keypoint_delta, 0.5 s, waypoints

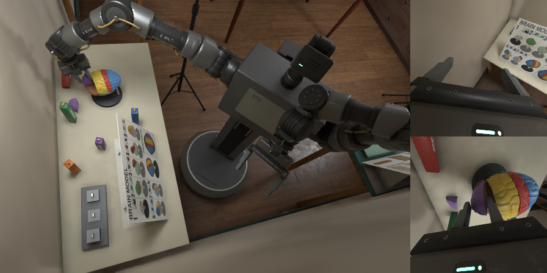R -347 1005 672, 19 98 1, 89 -18 42, 36. L 302 688 167, -37 71 -61, -60 32 73, 110. Base. Camera 1955, 19 90 39, 98 -21 0

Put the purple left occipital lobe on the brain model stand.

R514499507482498491475509487 L500500501 B500500500
